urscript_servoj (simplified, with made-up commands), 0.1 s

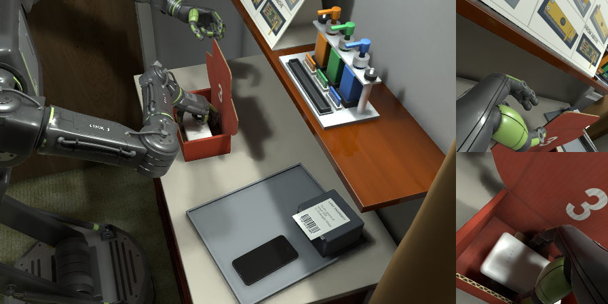R joints 61 7 -91 89 23 -82 89, 480 63 838, 2 0 -100, 100 -1 2, 80, tips 15 0 125, 24 95 126, 6 95 125, -10 40 60, -22 40 54. L joints 61 61 -75 85 164 -29 -12, 563 201 1042, -2 -97 -25, -100 2 1, 34, tips 15 -22 124, 23 -71 125, 6 -72 126, -10 -40 66, -22 -39 59. Torso joints 465. Base. Camera 262 -930 1781, 21 66 -72, 96 -29 1
right: servoj([1.0610, 0.1276, -1.5912, 1.5519, 0.3960, -1.4307, 1.5462])
right: rq_move(42)
right: set_thumb([0.015, 0.000, 0.125])
right: set_index([0.024, 0.095, 0.126])
right: set_middle([0.006, 0.095, 0.125])
right: set_ring([-0.010, 0.040, 0.060])
right: set_little([-0.022, 0.040, 0.054])
left: servoj([1.0658, 1.0731, -1.3161, 1.4887, 2.8689, -0.5088, -0.2110])
left: rq_move(164)
left: set_thumb([0.015, -0.022, 0.124])
left: set_index([0.023, -0.071, 0.125])
left: set_middle([0.006, -0.072, 0.126])
left: set_ring([-0.010, -0.040, 0.066])
left: set_little([-0.022, -0.039, 0.059])
set_torso([0.465])
set_base([0.000, 0.000, 0.0000])

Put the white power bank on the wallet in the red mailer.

right: servoj([1.0603, 0.1279, -1.5921, 1.5542, 0.3959, -1.4326, 1.5474])
right: rq_move(35)
right: set_thumb([0.015, -0.002, 0.125])
right: set_index([0.024, 0.094, 0.126])
right: set_middle([0.006, 0.096, 0.125])
right: set_ring([-0.010, 0.040, 0.062])
right: set_little([-0.021, 0.040, 0.059])
left: servoj([1.0657, 1.0740, -1.3159, 1.4903, 2.8690, -0.5082, -0.2110])
left: set_middle([0.006, -0.072, 0.125])
left: set_little([-0.021, -0.039, 0.059])
set_base([0.000, 0.000, -0.0002])
